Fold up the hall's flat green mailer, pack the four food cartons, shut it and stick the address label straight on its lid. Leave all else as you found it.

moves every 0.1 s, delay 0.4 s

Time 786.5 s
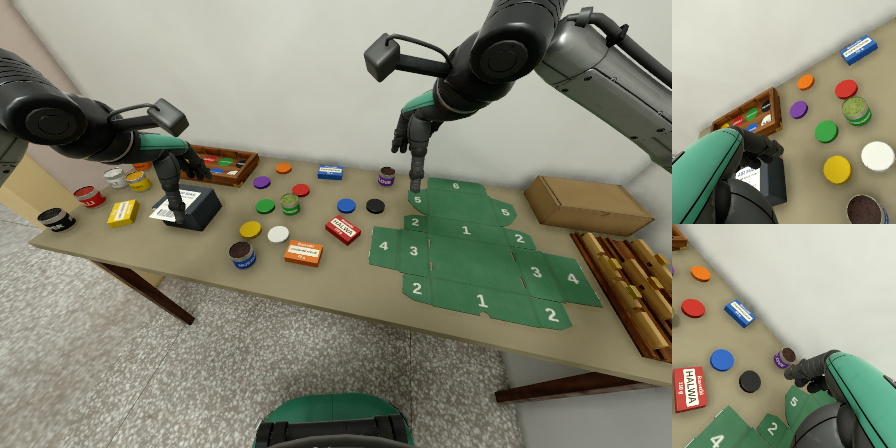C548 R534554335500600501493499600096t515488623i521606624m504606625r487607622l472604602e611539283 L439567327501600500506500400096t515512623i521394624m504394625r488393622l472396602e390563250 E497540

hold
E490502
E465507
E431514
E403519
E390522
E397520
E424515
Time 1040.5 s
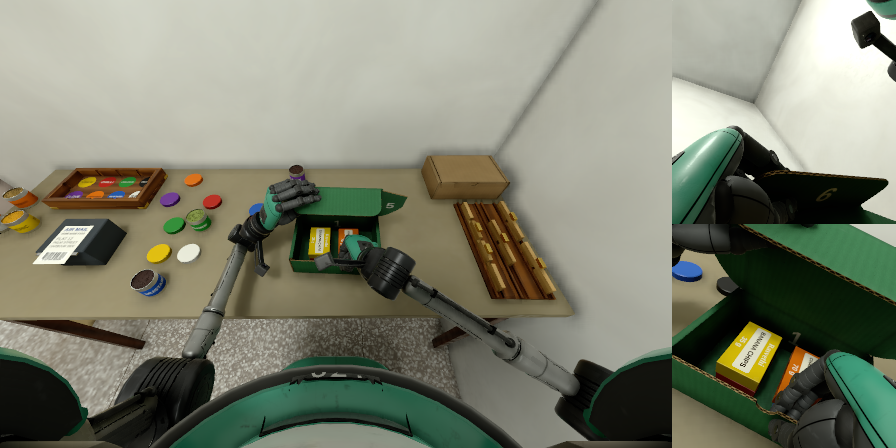C553 R509625315473596501498498600000t516543623i521555625m504555624r487555621l473553610e596595247 L491591336592490537501597524000t513458623i521445626m504444627r486444623l472449609e445602249 E500549

L502498500489501501500t500503500i500500499m500500499r500499499e494502487
L500498499489500501500t500507501i500497499m500495499r500495499l499493500
L488497495491500500500t501512501i500492498m500490498r500492499l500484500
L476497490493501500500t501517501i499486498m500484498r501487499l500480500
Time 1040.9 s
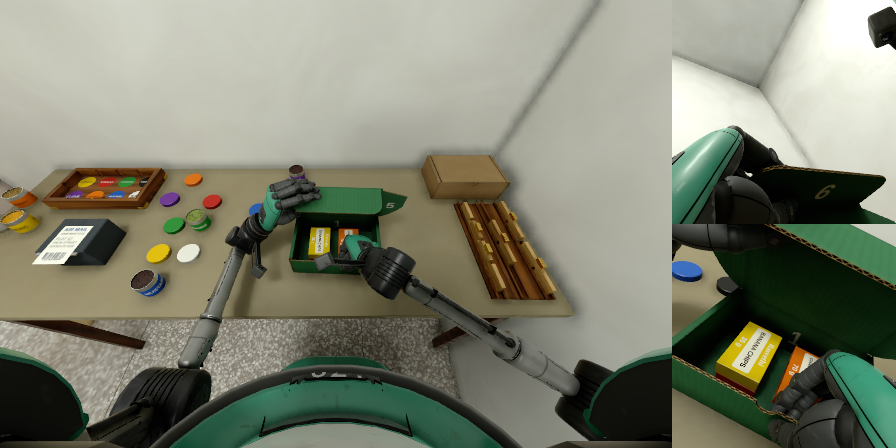C553 R509625314473596501498499600000t516543623i521555625m504555624r487555621l473553610e596595246 L491590336593495537500599511004t513459623i521440627m504440627r487441624l472448609e444603244 E500549

L469497489493501500500t501519501i499482498m500484499r501485499l501480500
L468497489493501501500t501520500i499479497m500485500r501483499l499481500e479497483
L470499491492501501500t501519500i499477497m500486500r500483500l501485500e478496484
L472502493490501501500t501518500i499479498m500485500r500483500l502487498e479495486
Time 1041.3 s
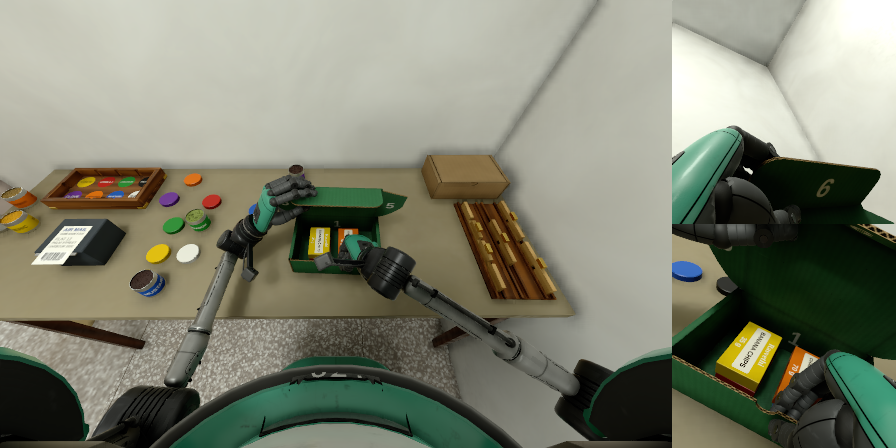C553 R508625314473596501498499600000t516543623i521555625m504555624r487555621l473553610e595595246 L484589333593501537500600497033t514474624i521427625m504427625r487430622l471430609e440604237 E500549

L474506496487502502500t500511500i500493502m500490500r500489500
L476509498485503503500i501503503l501494498
L477511500483503504500t500501500i501508503l500497499
L478513501482504505500l499498499
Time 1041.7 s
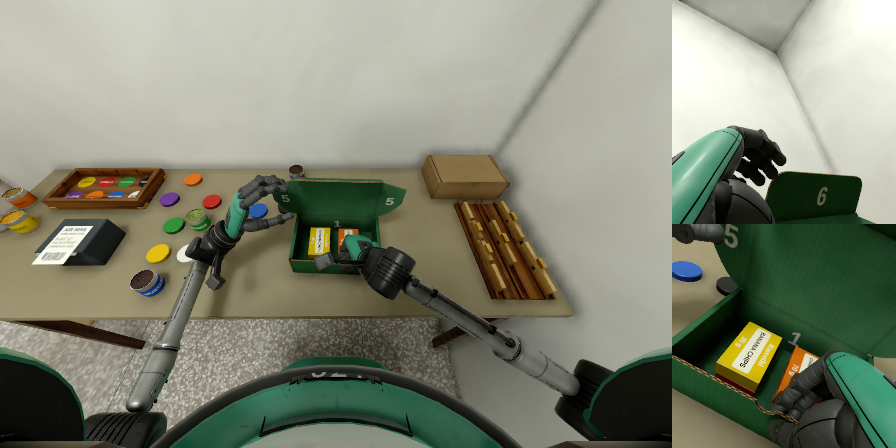C553 R508625314473596501498499600000t516543623i521555625m504555624r487555621l473553610e595595246 L473589329593507536498599486074t515495625i520401622m504411625r488410622l472411609e431602230 E500549

L478514502482504505500l499499500
L479514503482503505500
L481513503482503506500
L483511504483503507500e473484502
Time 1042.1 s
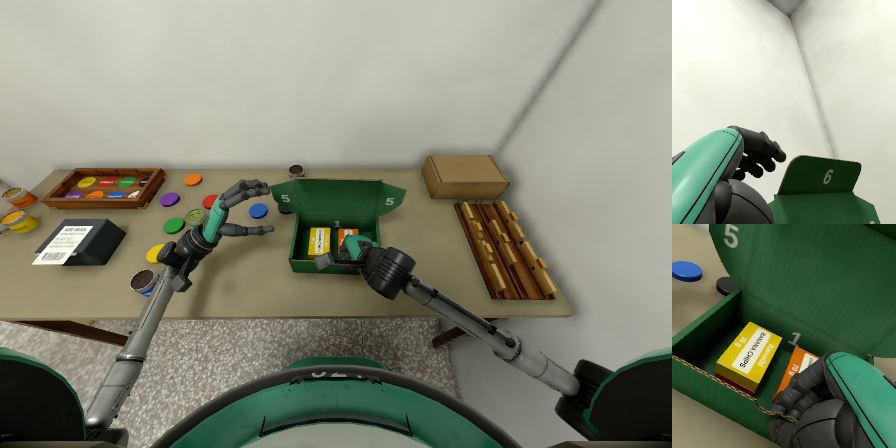C553 R508625314473596501498499600000t516543623i521555625m504555624r487555621l473553610e595595246 L462595328594521526491591459080t515501625i521406626m504406625r488405622l473406607e421599227 E500549

L485509506483502508500e473482504
L487507507483501509500e474481505
L489505508484500510500e476480506
L491504510484500510500e476479509
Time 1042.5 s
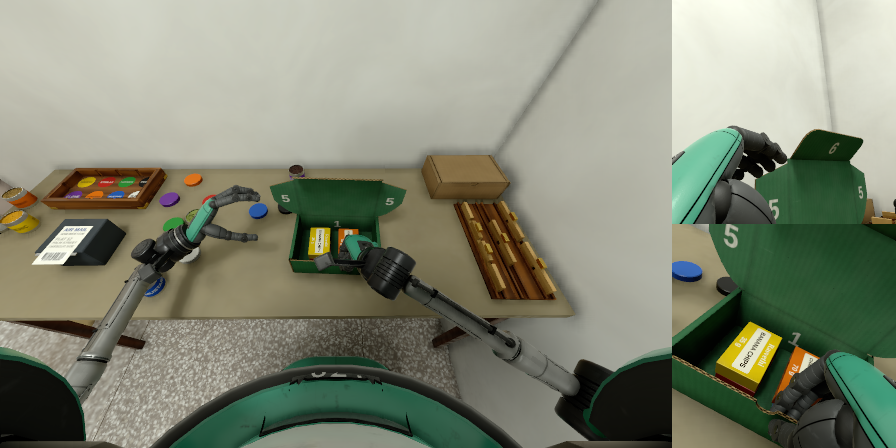C553 R508625314473596501498499600000t516543623i521555625m504555624r487555621l473553610e595595246 L454600328593533516483578440080t515501625i521406626m504406625r488405622l472405607e410593227 E500549

L492504510484500511500
L493504510485500511500
L493503511485500511500
L493503511485500511500
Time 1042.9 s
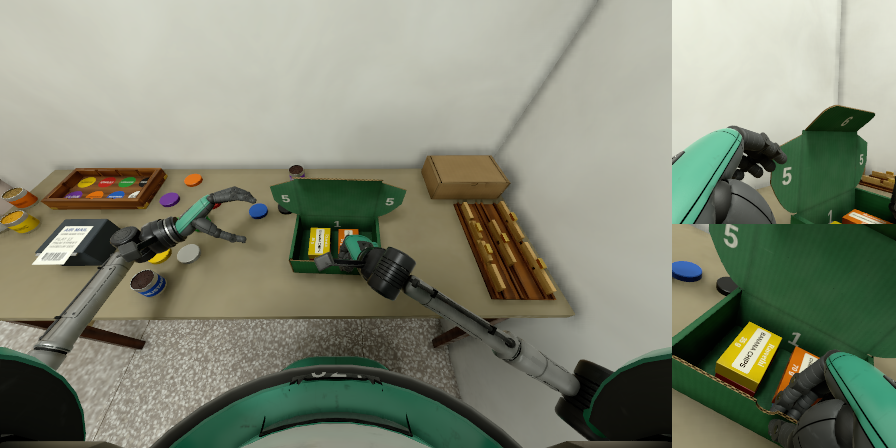C553 R508625314473596501498499600000t516543623i521555625m504555624r487555621l473553610e595595246 L449603331587549503472555421080t515501625i521406626m504406625r488405622l472405607e400585230 E500549

L493504511484500512500
L493504510485500511500
L495502506491500507500
hold
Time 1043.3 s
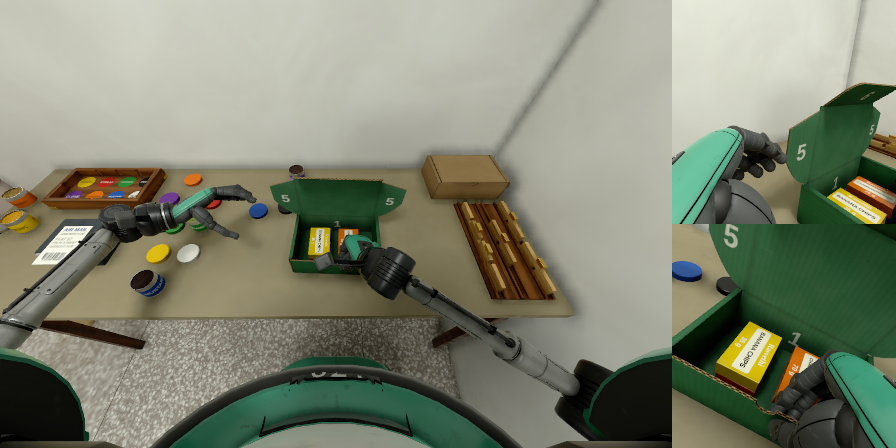C553 R508625314473596501498499600000t516543623i521555625m504555624r487555621l473553610e595595246 L446605335580560492465534413080t515501625i521406626m504406625r488405622l472405607e392575237 E500549

hold
hold
L512505512495499505500
L523509523490499509500
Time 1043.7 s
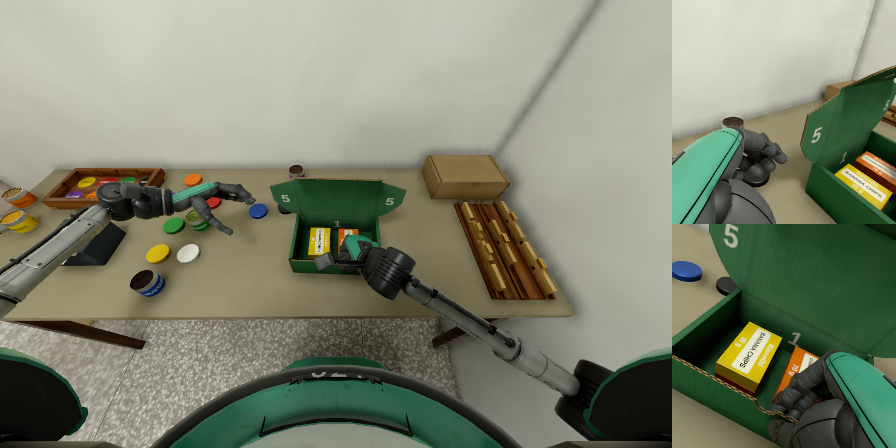C553 R508625314473596501498499600000t516543623i521555625m504555624r487555621l473553610e595595246 L444606337573566482462517409080t515501625i521406626m504406625r488405622l472405607e389570242 E500549

L528508522490500508500
L528505512493500506500
L526502503
L524500496500499501500
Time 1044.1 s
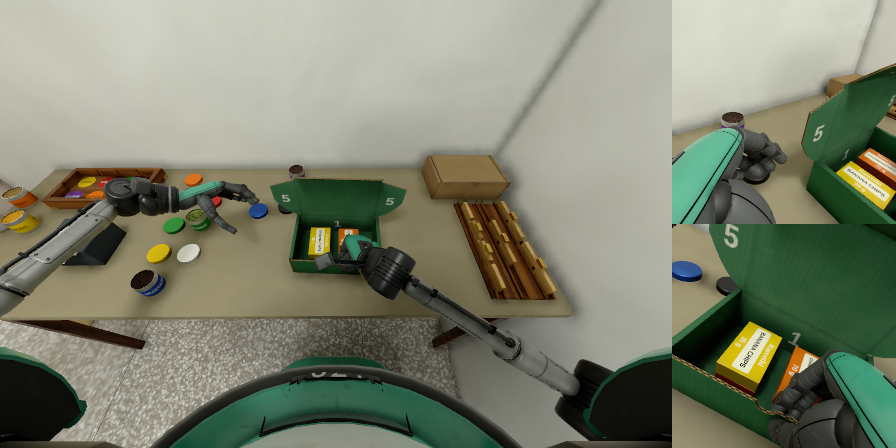C553 R509625314473596501498499600000t516543623i521555625m504555624r487555621l473553610e596595246 L450609342568569476462506408080t515501625i521406626m504406625r488405622l472405607e391571248 E500549

L517500485501496501500e491494488
L511501476500493502500e482486477
L511500472500491502500
L516500471501489502500
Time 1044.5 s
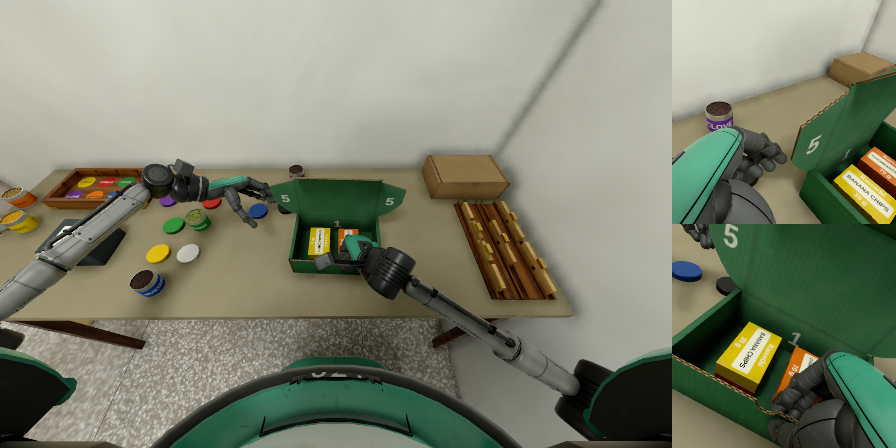C553 R508625314473596501498499600000t516543623i521555625m504555624r487555621l473553610e595595246 L459610343566571473462500407080t515501625i521406626m504406625r488405622l472405607e394572254 E500549

L523500475501489502500i501503500
L528500480500489502500i502504500
L533500487500488503500
L535499494501487504500
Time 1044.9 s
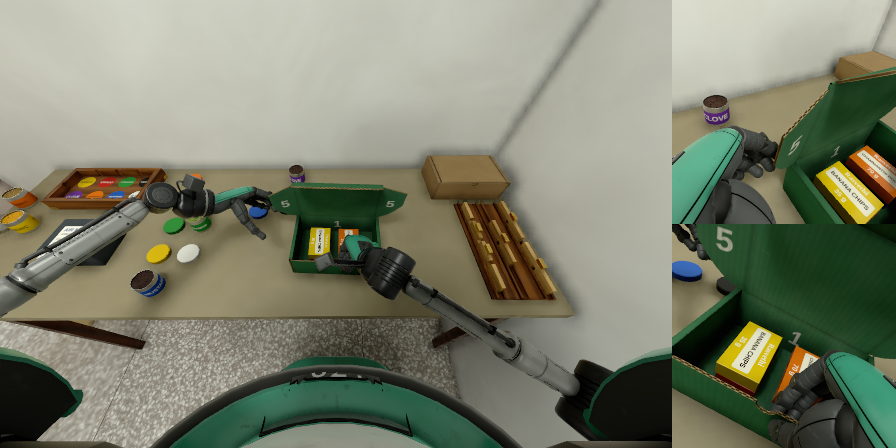C553 R509625314473596501498499600000t516543623i521555625m504555624r487555621l473553610e596595246 L465610333566573483475500403081t515501625i520403625m504406625r488405622l472405607e387565244 E500549

L533499505501486504500i503504501
L529498514500485505500
L525499521500485505500
L522499524500486505500
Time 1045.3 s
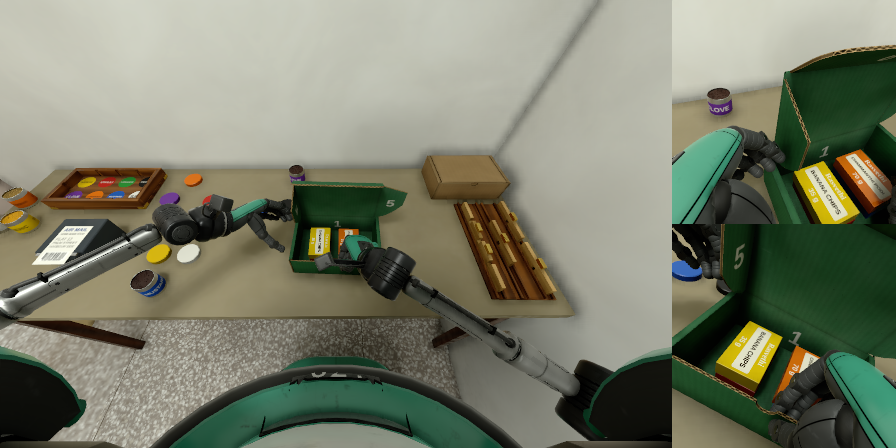C553 R509625314473596501498499600000t516543623i521555625m504555624r487555621l473553610e596595246 L477610327565576495493500400080t515501625i520405625m504406625r488405622l472405607e387567242 E500549

L513500517i501498500
L505500507500497501500i500497500
Li500496500m501499500
Li499496500
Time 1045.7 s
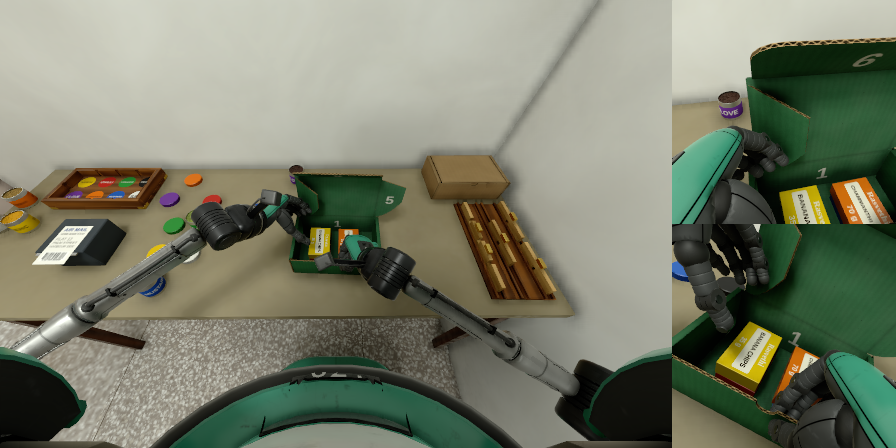C553 R509625314473596501498499600000t516543623i521555625m504555624r487555621l473553610e595595246 L487610335559580508514500401078t515501625i522409626m504406625r488405622l472405607e401583247 E500549

L500501503
L501500505i499496499
L501500506500500501500i499496499
L501500507m500499500
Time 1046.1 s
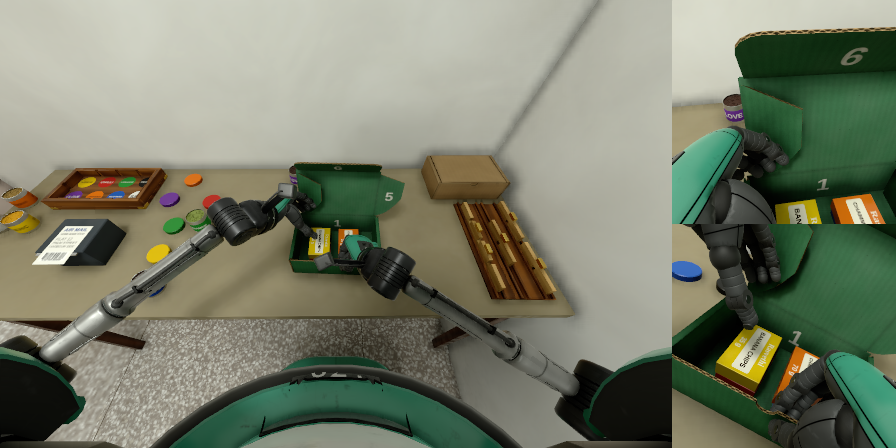C553 R509625314473596501498499600000t516543623i521555625m504555624r487555621l473553610e595595246 L488610336558581510517500401079t515501625i522408626m504406625r488405622l472405607e403585249 E500549

L501500507
L500500508m500498500
L500500508m500497500
L500500508
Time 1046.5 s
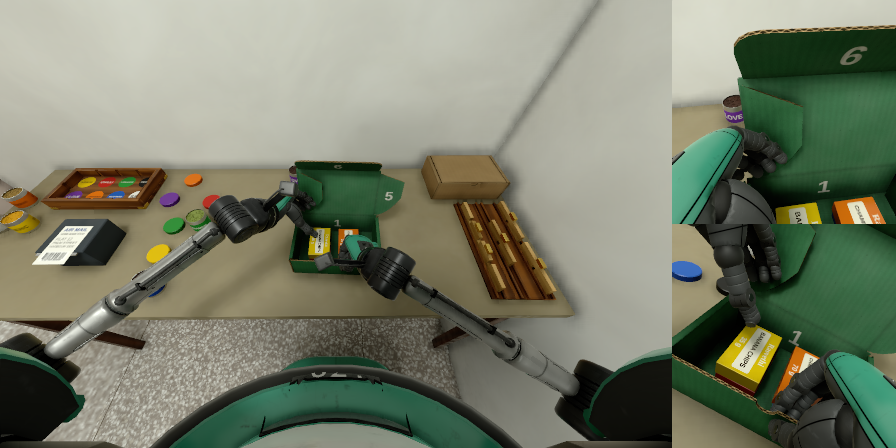C553 R509625314473596501498499600000t516543623i521555625m504555624r487555621l473553610e595595246 L488610338558581510517500401079t515501625i521405625m504407625r488405622l472405607e404585250 E500549

L500500500m501495500
Lm501494499
Lm501494499
hold
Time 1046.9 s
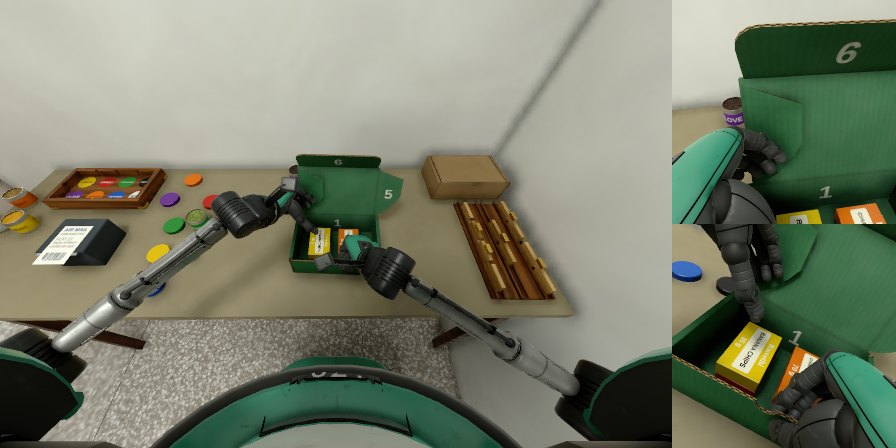C553 R509625314473596501498498600000t516543623i521555625m504555624r487555621l473553610e595595246 L488610340558581510517500401078t515501625i521406625m503409626r488405622l472405607e405585251 E500549

Li500499500m500494500
hold
Rt502519491i499489496m501495498r500499500 L500500501500501500500t500499500i500502500m500499500r500502500l500501500
R502509498t501508497i500496498m500498499l500499500 L494500488500505499500t500493500i500508500m500508500r500507500l501506502
R502508498t500499500i500501500m500501500r500501500l500501500 L487501474500509497500t500489500i500512500m500511500r500511500l501508502
R501506498i500501500 L479502473499513496500t500489500i500512500m500512500r500511500l500512502
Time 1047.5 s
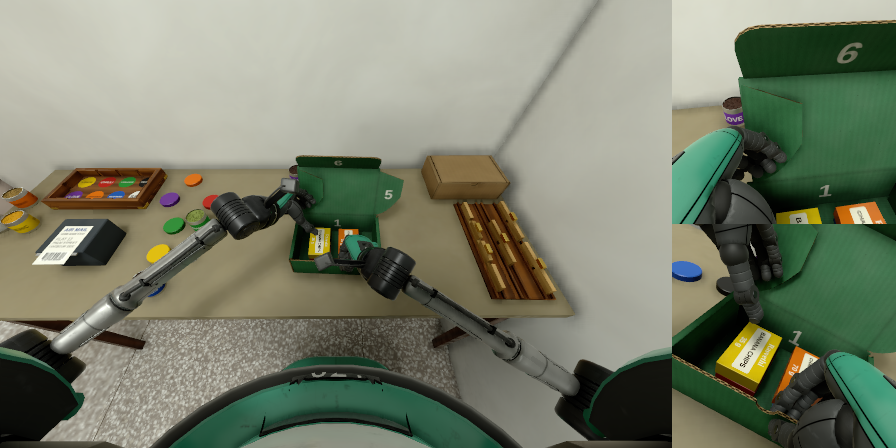C553 R508625314473596501498499600000t516543623i521555625m504555624r487555621l473553610e595595246 L488610339558581510517500401080t515501625i521404625m504407626r488405622l472405607e405585251 E500549

R501501498t499498500i500501500m500502500r500502500l500502500 L473501481499516495500t500490500i500512500m500512500r500512500l500514501
R501482499t499498500i500502500m500502500r500502500l500502500 L467501491499517494500t500490500i500512500m500512500r500512500l500512500
R504464500500499501500t499494500i500505500m500505500r500505500l500506500 L462501498499515495500t500490500i500511500m500507500r500511500l500509500
R516463502499497504500t499487501i500511500m500511501r500510500l500513500 L468498497500510500500t500491500i500505500m500506500r500505500l500504500e484472493
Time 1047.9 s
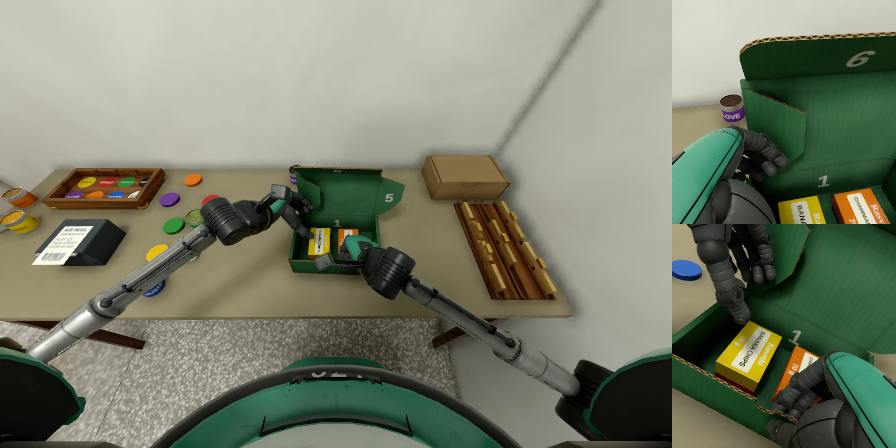C553 R509626314474597500499500600001t517541623i521557625m504557624r487556621l473555610e595595246 L484610330561579503506500400060t515491625i521416625m504417626r488416622l473414609e395578244 E500549

R530474503498495506500t499483501i500515500m500515501r500514500l498517500 L481497490501504505500t500499500i500502500m500502500r500504500l500502500
R542483503498493509500t499480500i500517500m500517500r500516501l499515500 L500498479501500510500t501486496i500509498m500507498l500501500
R550489503498492512500t500481500i500518500m500518500r500518501l499519499 L515498472502497514500t500497500i500502500m500501500
R553492504498492513500t500481500i500518500m500518500r500519500l500518499 L526499473502495515500t501489498i500505499m500503499
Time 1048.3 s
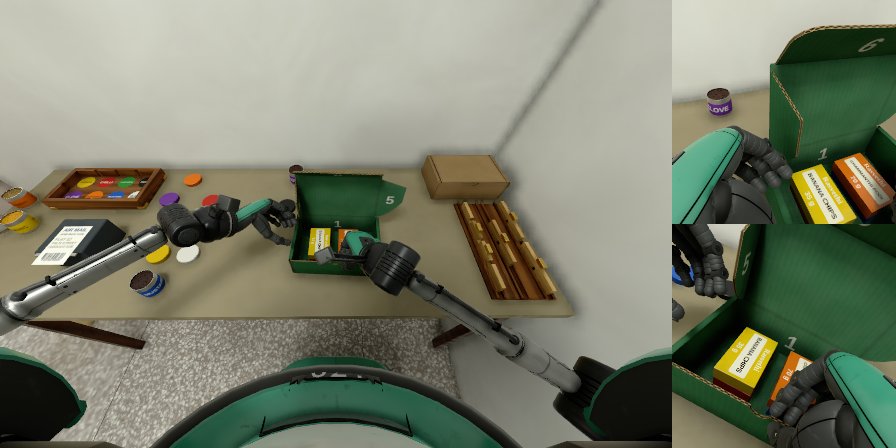C553 R512615314472596499497500600013t516535624i521562625m504562625r487561621l473561610e598593247 L470610327564576490485500401036t515479625i521429625m504428626r488428622l472427610e385562241 E500549

R552492505498492513500t500483500i500516500m500516500r500517500l501517497 L532501480502494515500t499504502i500496501m500498501
R549493508497491512500i499509500 L539503489502494514500
R547494514497492512500t500494500l501504498e522449495 L545505495502495513500
R544497524497493512500i500501500r500502500e505487498 L550506498501495512500t500502500
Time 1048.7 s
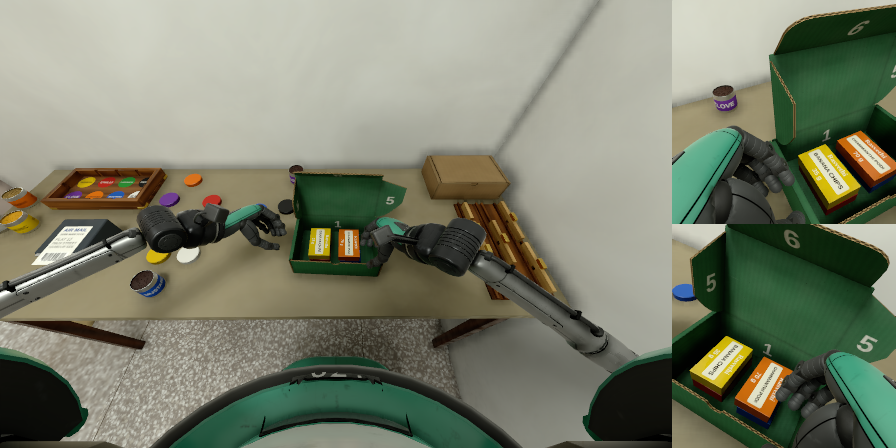C553 R531610316458590492485502599059t515511624i522585625m504585625r487584622l472586610e620574240 L474610317550586493488499401024t515472624i521433625m504432625r488430622l472428610e384562238 E500549

R540500531497493512500e492522504 L549506498501495512500
R535502537497492512500e482540516 L533503499501497509500
R530504538497492512500 L513501499
R516502526498494508500
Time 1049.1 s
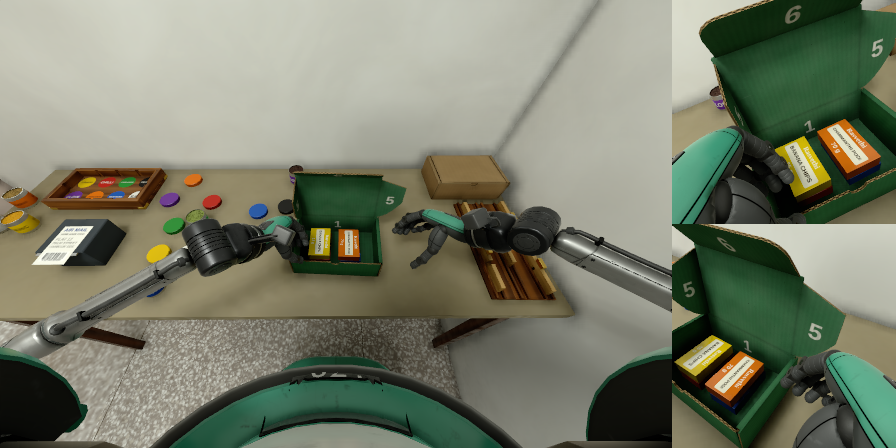C553 R549607320446583484475502597080t515500624i521594625m504594625r487594622l474592608e630555236 L489612314535594498496500400029t515475625i521431625m504431626r488431622l472428610e403584247 E500549

R504501509
hold
hold
L500500500
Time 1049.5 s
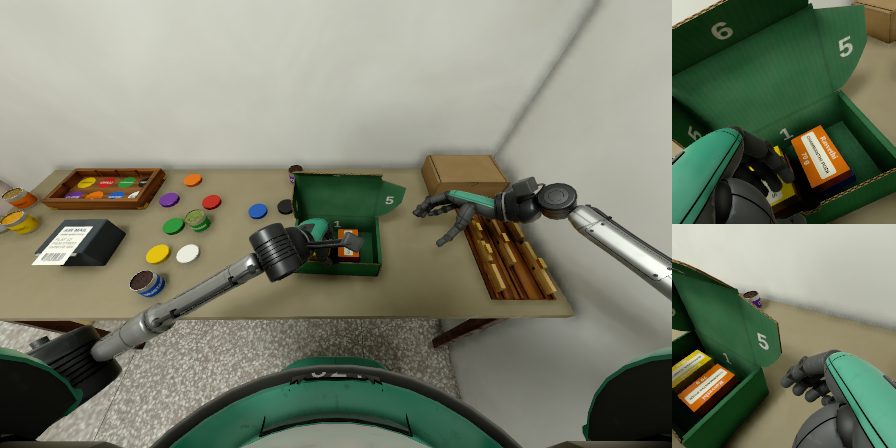C553 R562607335435571474464501593080t515499624i521594625m504595625r487595622l474592608e622569245 L500613314525597500500500400030t515475624i521431625m504431626r488431622l472428610e413590253 E500549

hold
R499501500
R499501500 L499500500
L499500500
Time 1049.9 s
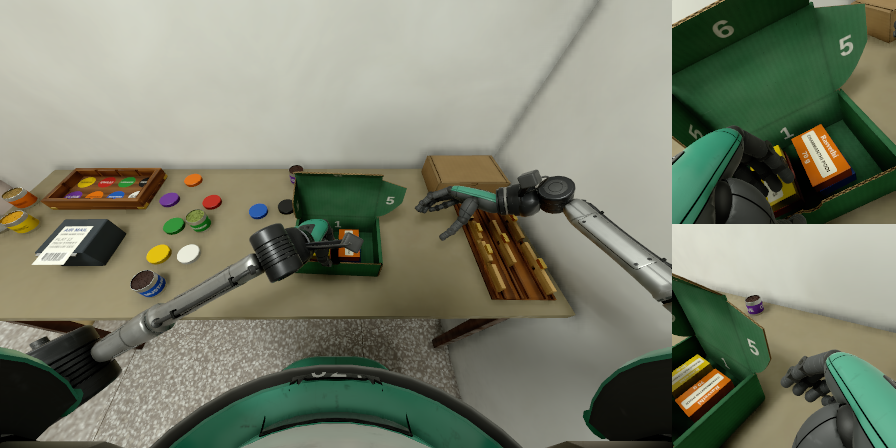C553 R562607336435571473462501593080t515499624i521594625m504595625r487595622l474592608e622569245 L500613314525597500500500400030t515475624i521431625m504431626r488431622l472428610e413590253 E500549

hold
hold
R500500500 L497509502500503500500
L494518504500505499500
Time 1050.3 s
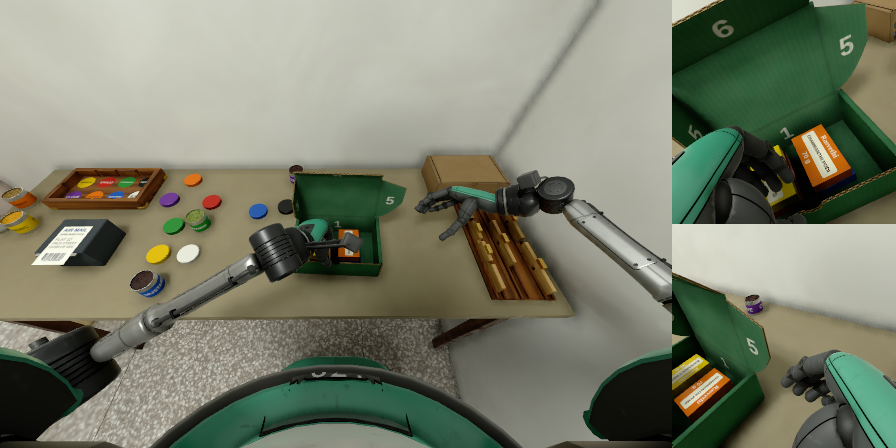C553 R562608336435571473463501593080t515499624i521594625m504595625r487595622l474592608e622570245 L500613314526597500500500400030t515475624i521431625m504431626r488431622l472428610e413590253 E500549

L494521504500505499500
L496520503500503500500
L498518501
L500516500
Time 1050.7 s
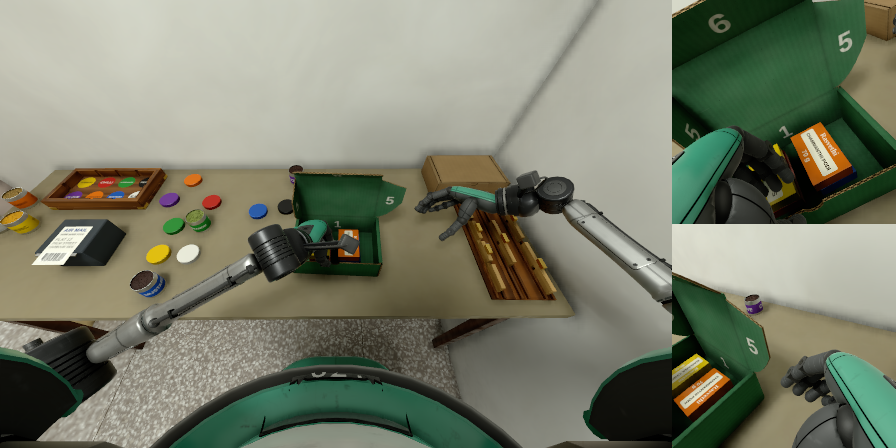C553 R562608336435571473463501593080t515499624i521594625m504595625r487595622l474592608e622570245 L498618315526596499495500400030t515475624i521431625m504431626r488431622l472428610e410589251 E500549

L500509500
L500503500
Lr500498500
Lr499498500
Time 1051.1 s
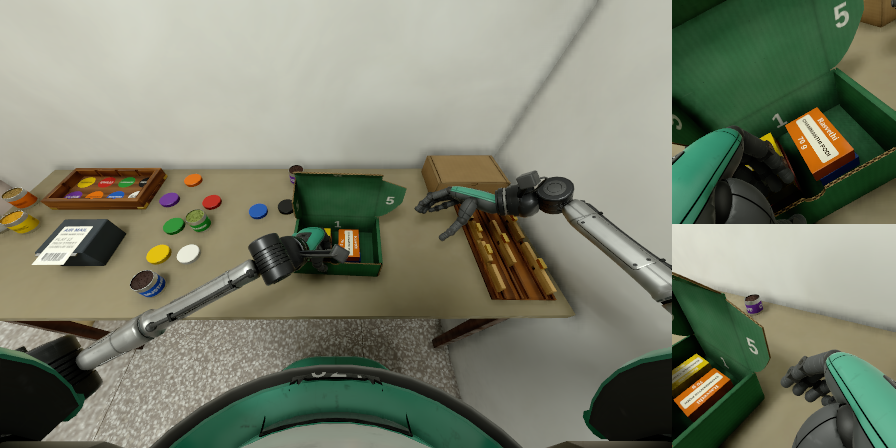C553 R562608336435571473463501593080t515499624i521594625m504595625r487595622l474592608e622570245 L497625315526597498493500400030t515475624i521431625m504431626r488431622l472428610e409589249 E500549

Lt500497500i500503500m500503500r499502500l500503500
Lt500495500i500505500m500505500r500504501l500505500
Lt500495500i500505500m500505500
Lt500495500i500506500m500505500r500504500l500505500
Lt500496500i500505500m500505500r500505500l500506500
Lt500501500i500506500m500505500r500505500l500506500
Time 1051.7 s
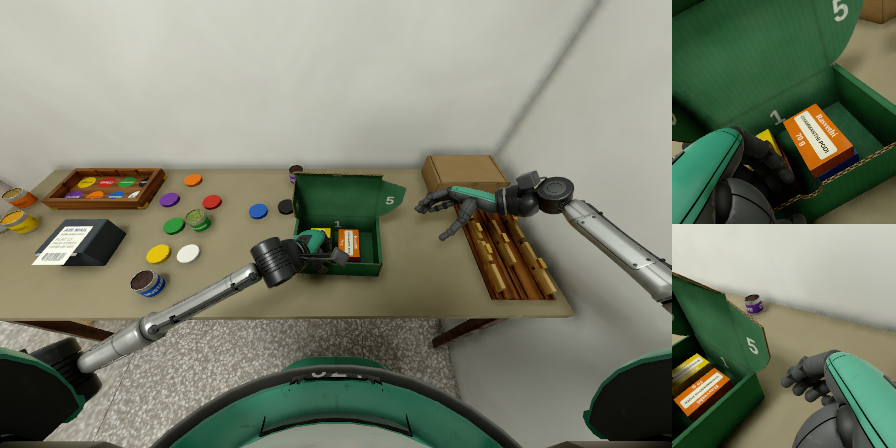C553 R562608336435571473463501593080t515499624i521594625m504595625r487595622l474592608e622570245 L497626316526597498493500400025t515473624i521433626m504434625r487434621l472431610e409589249 E500549

Li500506500m500505500r500505500l500506500
Li500506500m500505500r500505500l500506500
Li500506500m500505500r500505500l500506500
Li500506500m500505500r500505500l501506500
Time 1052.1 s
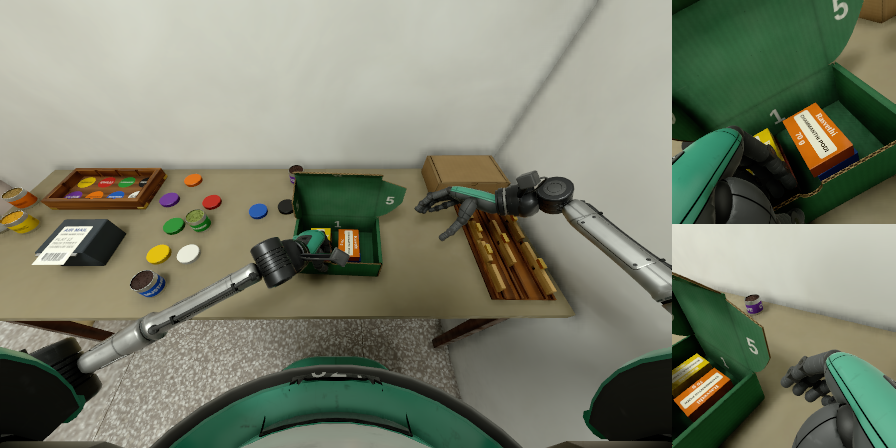C553 R562608336435571473463501593080t515499624i521594625m504595625r487595622l474592608e622570245 L497626315526597498493500400016t515470625i521439626m504439625r488439622l472436610e409590249 E500549

Lt500497499i500502499m500501499r500505500
Lt501489498i500505498m500502499
Lt500496500i500502499m500503500
Lt501493499i500504499m500501500r500505500l500504500
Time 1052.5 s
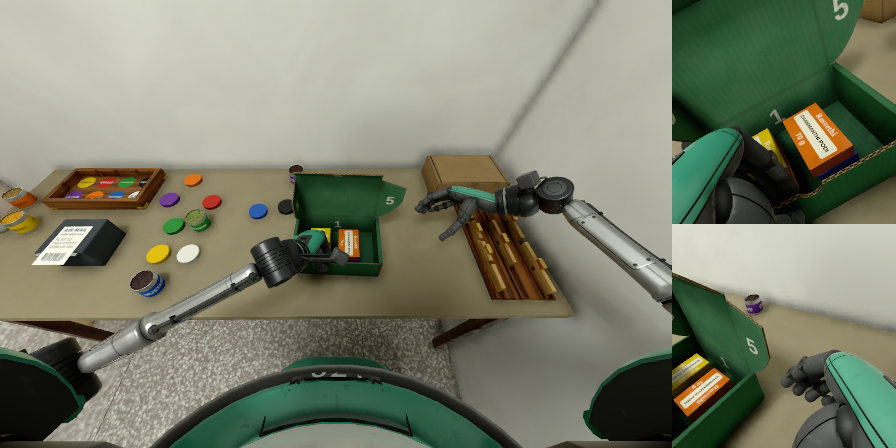C553 R562608336435571473463501593080t515499624i521594625m504595625r487595622l474592608e622570245 L497626316526597498493500400011t515471625i521446626m504445626r488445622l472444610e409590249 E500549

Lt502484494i499508496m500503498
Lt503474489i499513494m500505497
Lt503475489i499515493
Lt503476490i499517492m501505498r501505497
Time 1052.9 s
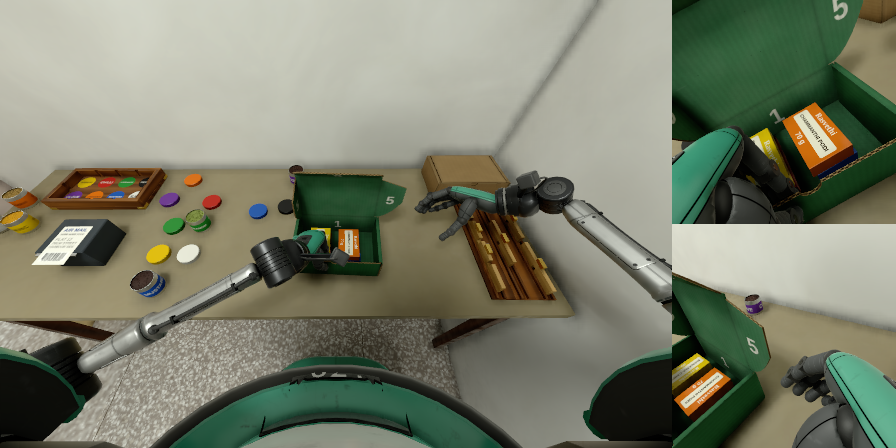C553 R562608336435571473463501593080t515499624i521594625m504595625r487595622l474592608e622570245 L497626316526597498493500400002t515468624i520453625m504449625r488450622l473448610e409590249 E500549

Li499518491r501506497
hold
hold
Lt502475490i498517492r501504498
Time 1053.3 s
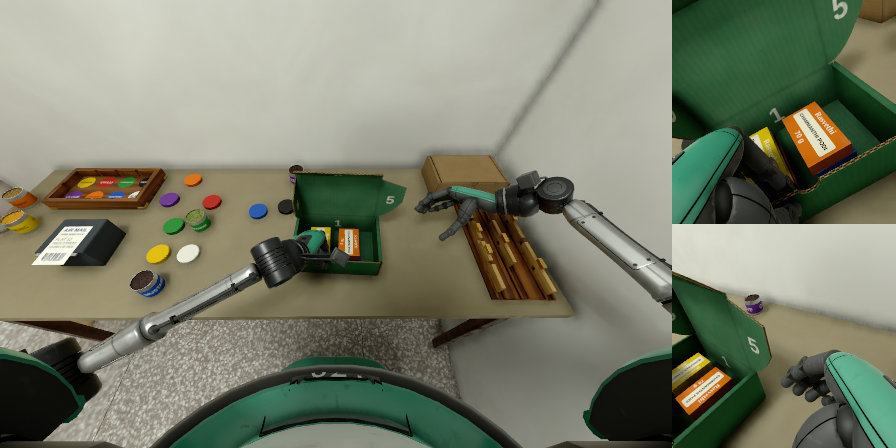C553 R562608336435571473463501593080t515499624i521594625m504595625r487595622l474592608e622570245 L497626315526597498493500400000t515464623i520452625m504451623r487452623l473451610e409590249 E500549

hold
L500498499
hold
hold
hold
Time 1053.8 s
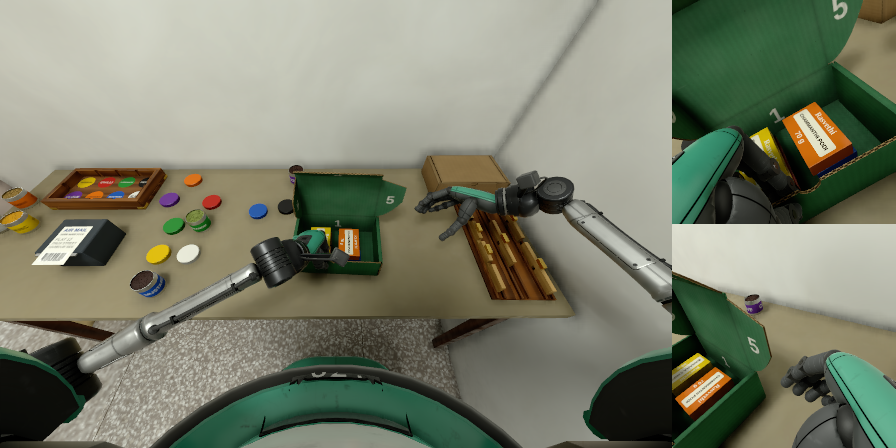C553 R562608336435571473463501593080t515499624i521594625m504595625r487595622l474592608e622570245 L497626316526597498493500400000t515465624i521453625m505452623r487453622l473451610e409590249 E500549

L500501499
L499503498
L499505498
L498507497
L498509497
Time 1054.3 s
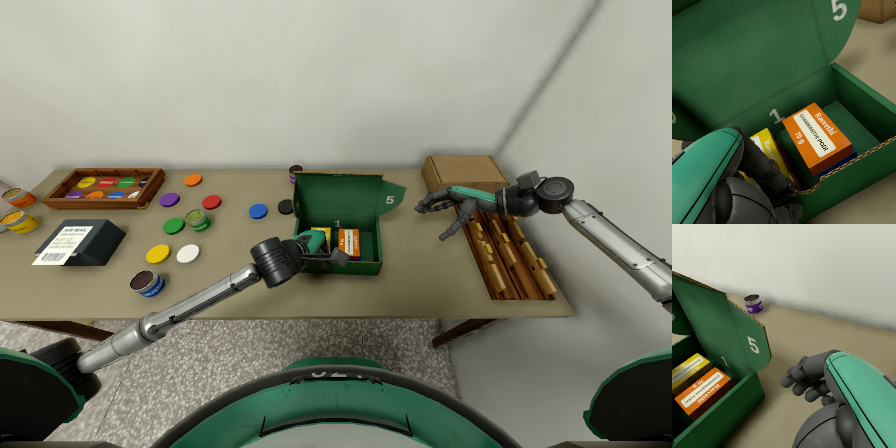C553 R562608336435571473463501593080t515499624i521594625m504595625r487595622l474592608e622570245 L497626315526597498493500400000t515465624i520453625m505452623r487453622l473451610e409590248 E500549

hold
hold
L498509498
hold
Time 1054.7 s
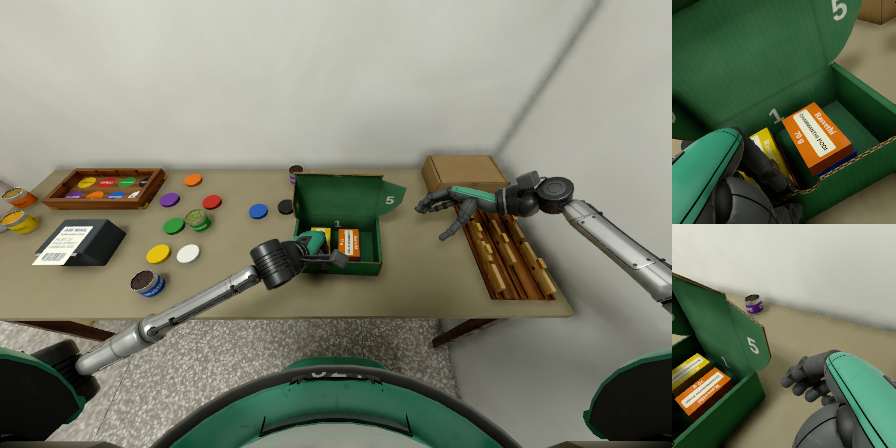C553 R562608336435571473463501593080t515499624i521594625m504595625r487595622l474592608e622570245 L497626315527596499493501400000t516465624i520453625m505452623r487453622l473451610e409589248 E500549

hold
R487503516501502500500
R475505529501504500500 L498510497
R470503523501503500500
R472501507501502500500 Li499515492
R477500492501503500500
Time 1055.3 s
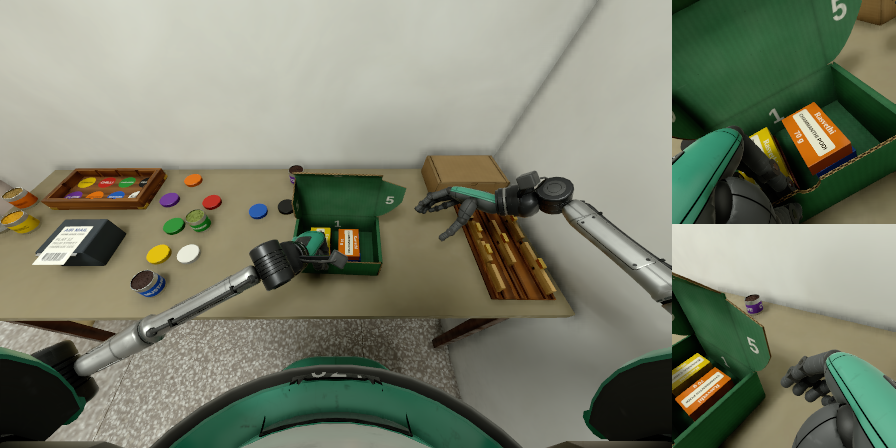C553 R558609340434571474464500593080t515499624i521594625m504595625r487595622l474592608e620571247 L497626316527596499493501400000t516465624i520453625m505452623r487453622l473451610e409589248 E500549

R483500483500504499500
R485500476500508498500
R482500472501511498500
R476499473501512498500i500498500
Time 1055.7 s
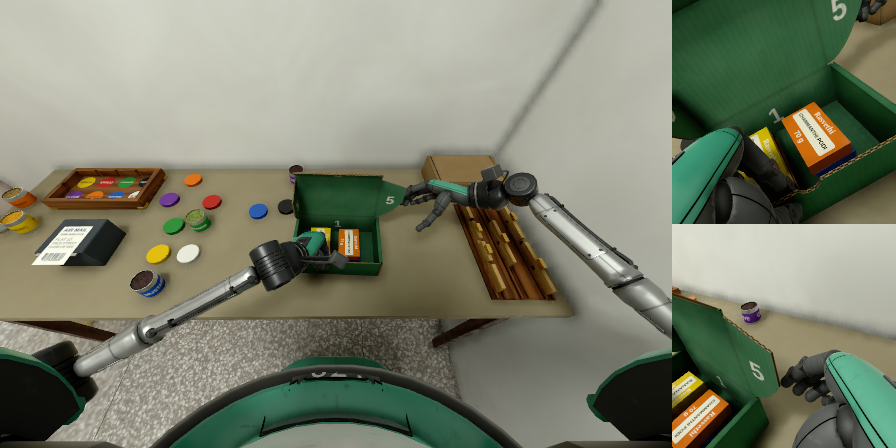C553 R548609341433571478468500595080t515499625i521595625m504595625r487595622l474592608e617575251 L497626315527596499493501400000t516464623i520452625m505452623r487453622l473451610e409589248 E500549

R470499477500511498500i500496501
R465500485499512497500i501495501
R463500494500514496500i502495501
R465499505500515495500i503494501 L497510499
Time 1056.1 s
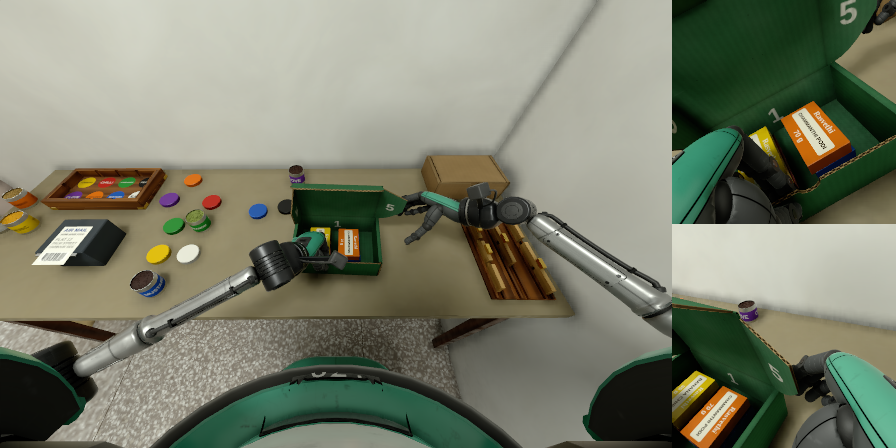C553 R542609332433574488482499598082t515499625i520598625m504595625r487595622l474592608e623569242 L497626315527596499493501400000t516464623i520452624m505452623r487453622l473451610e408589248 E500549

R468499514500515495500i503495501
R473499523500515495500
R479499527499514495500i502500500
R487499519499508496500i502502500
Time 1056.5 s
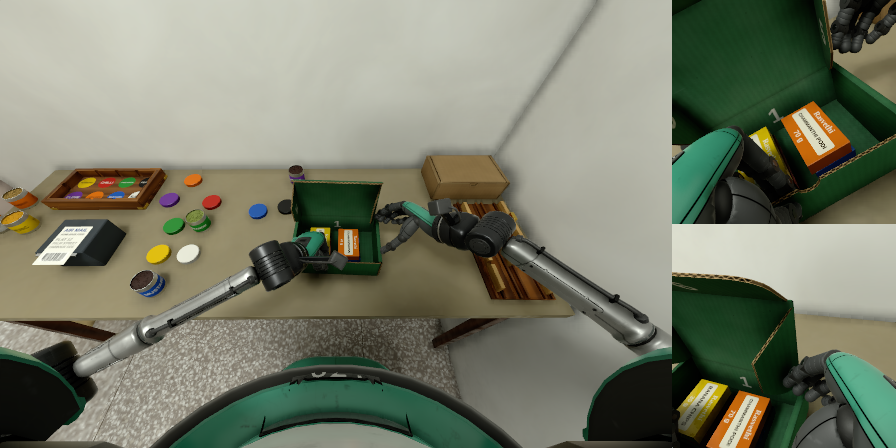C553 R528609329436577502503500600080t515499624i520593625m504595625r487595622l474592608e615580240 L497626315527596499493501400000t516464623i520452624m505452623r487453622l473451610e408589248 E500549

R494500508i501503500m501500500
Ri501504499
R500501502500500500500i500504499
Ri500505499m501501500 L498510498
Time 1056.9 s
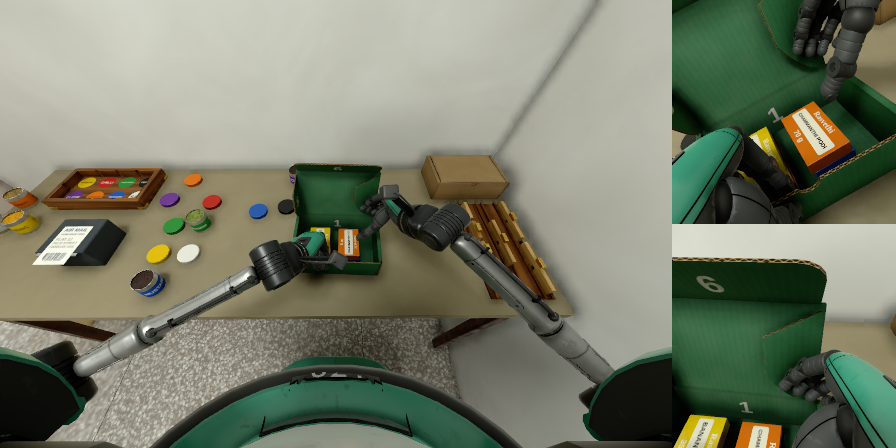C553 R520609338442581512521500598078t515499624i522590626m503594625r487595622l474592608e600592247 L497626315527596499493501400000t516464623i520452625m505452623r487453622l473451610e409589248 E500549

Ri499505500
hold
hold
Ri499503499m501502500
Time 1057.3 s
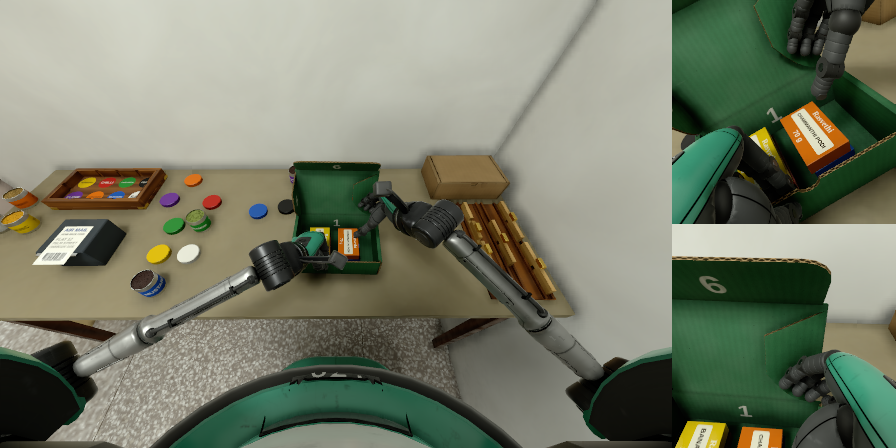C553 R519609338443581513522500598079t515499624i522593625m504593625r487595622l474592608e599592247 L497626315527596499493501400000t516464623i520452625m505452623r487453622l473451610e409589248 E500549

Rl499504499
R500500504
R500501506m500502500
R500501507
R500500507
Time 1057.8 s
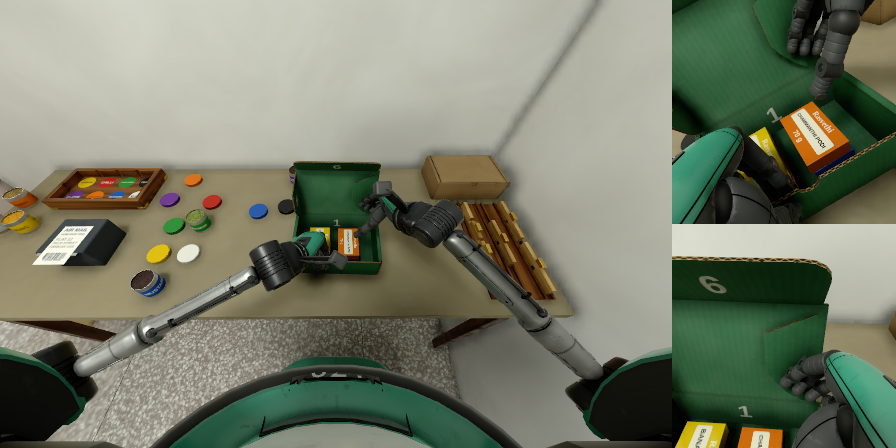C553 R519609338443581513522500598080t515499624i521595625m505594625r487595622l473593608e599592247 L497626315527596499493501400000t516464623i520452625m505452623r487453622l473451610e409589248 E500549

R500500508
R500500508i500501500
R500500508i500501500m500504500
R500500500i500501500m500505500
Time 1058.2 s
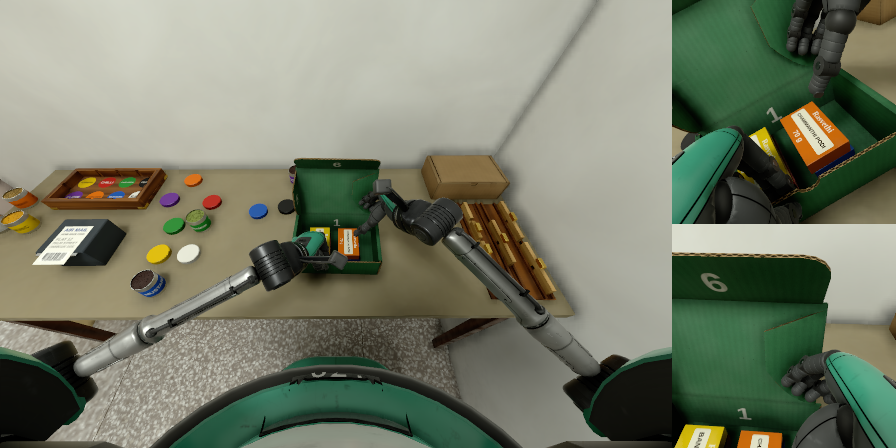C553 R519609340443581513522500598080t515499624i521595625m505593625r487595622l473596607e598592249 L497626315527596499493501400000t516464623i520452625m505452623r487453622l473451610e409589248 E500549

Rm500506500
Rm500506500
Ri500499500
Rm499506499
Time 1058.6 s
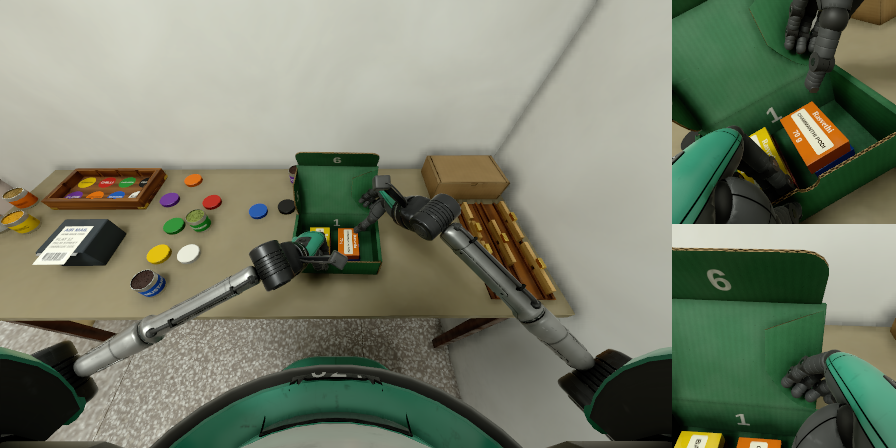C553 R520609341443581513522500598079t515499624i521595625m504592626r487595622l473596607e598592249 L497626315527596499493501400000t516464623i520452625m505452623r487453622l473451610e409589248 E500549

hold
R501501497500499500500t500503500i500496500m500499499r500497500 Lt501484494i500511496m500502499r501502499
R507501481500495502500t500509500i500490500m500492500r500492500l500495502 L498509498t500496499i500503499m500501500r500501500
R514502469500489504500t500511500i500487500m500488500r500489500l500492503 L498508498t500501500i500499500m500499500r500499500l500499500
R522502473500485505500t500511500i500495500m500490500r500489500l500492502 L499506498t499501500i499497500m500499500r500499500l500498500
R529502483499483505500t500503500i500496500r500496500l500493501 L499496498t499501500i500497500m500498500r500498500l500497500
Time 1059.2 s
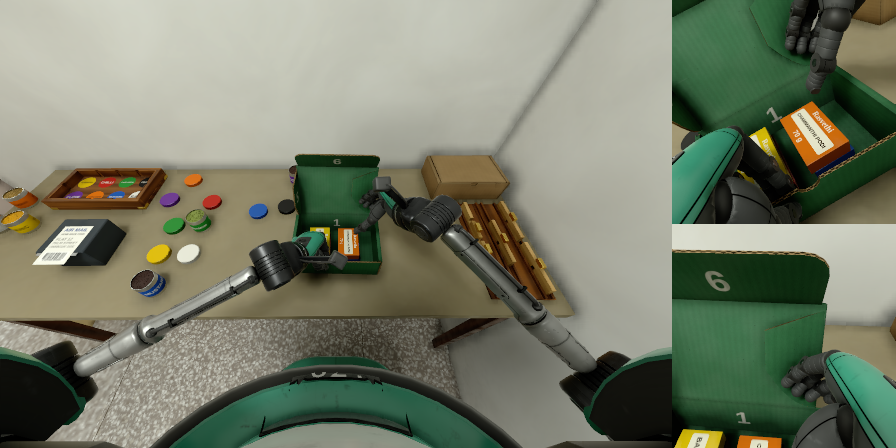C553 R520609341443581513521500598079t515499624i521594625m504593626r487595622l473596607e599592249 L497626315527596499493501400000t516464623i520452625m505452623r487453622l473451610e409589248 E500549

R537501492499483505500t500503500m500498500r500497500l500495500 L498476497t500502500i500493501m500497500r500497500l500497500
R541495499500487504500t500503500i500496500m500499500 L493461498500503501500t500506500i500488500m500490501r500492500l500491500
R537481504502492500500t500499500i500499500r500499500l499500500 L481464499500508502500t500513500i500477498m500485501r499482500l500480500
R528467506503497495500t500502500i500499500m500499500l500499500 L469476501500512503500t499516500i500479499m500484501r500477501l500478500
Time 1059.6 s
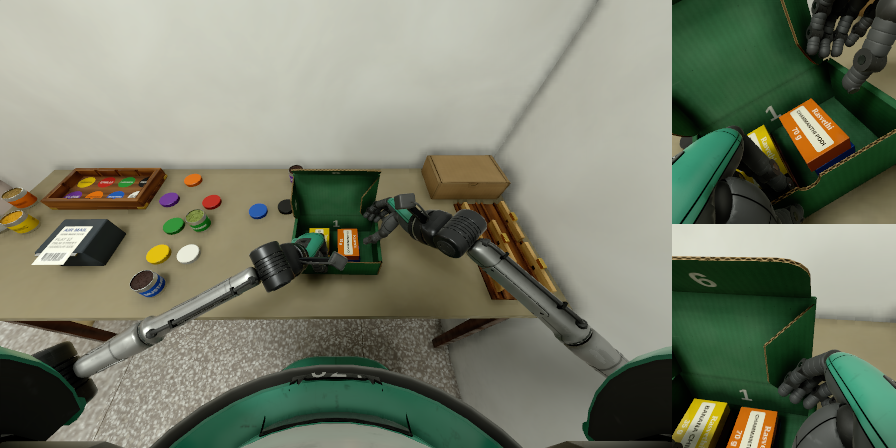C553 R527609330437578503505500600056t515511625i521583625m504582625r487583622l473587609e615580240 L497627315526596498493500400001t516467624i520451625m505450623r487452622l473450610e409589247 E500549

R518457506504500491500t500501500m500499500 L460486503500515504500t499516500i500480499m499481501r501478500l500481500
R510454507505502489500t500501500m499500500l500499500 L457491504500517504500t500509500i501489501m499485501l500487499
R505456509505503488500m500501500 L459493505501518504500t500503500r500493499
R499460511504503487500 L463495506501518504500t500499500
